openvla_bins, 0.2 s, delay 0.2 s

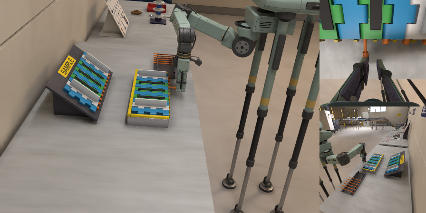R 96 -92 1732, -7 88 47, 1 -47 88, 18. Base. Camera 769, 7 -88 -47

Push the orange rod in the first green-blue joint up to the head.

124 128 128 128 128 128 38 128 128 128
